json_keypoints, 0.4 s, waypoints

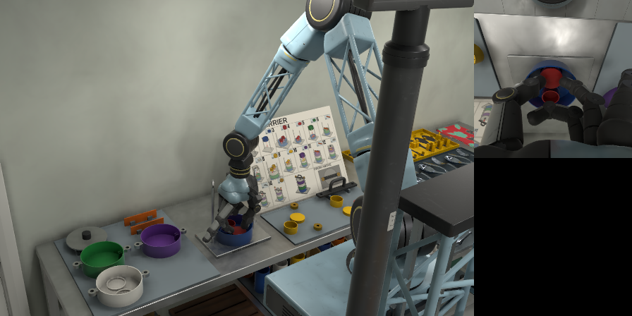R 602 6 67, 0 1 -100, 4 100 1, 25, tips 0 -26 176, 30 123 158, 0 22 179, -30 -26 119. Base. Camera -506 774 972, 74 -50 -45, -56 -83 2
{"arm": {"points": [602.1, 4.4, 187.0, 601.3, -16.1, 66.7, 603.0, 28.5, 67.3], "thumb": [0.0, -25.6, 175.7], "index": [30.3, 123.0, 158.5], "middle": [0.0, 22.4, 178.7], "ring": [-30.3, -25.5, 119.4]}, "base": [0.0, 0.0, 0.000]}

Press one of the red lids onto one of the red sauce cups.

{"arm": {"points": [601.5, 5.1, 182.4, 601.0, -8.0, 62.2, 602.1, 21.7, 62.7], "thumb": [0.0, -17.2, 172.8], "index": [30.3, 122.9, 158.6], "middle": [0.0, 10.4, 174.4], "ring": [-30.3, -25.4, 119.6]}, "base": [0.1, 0.0, 0.000]}
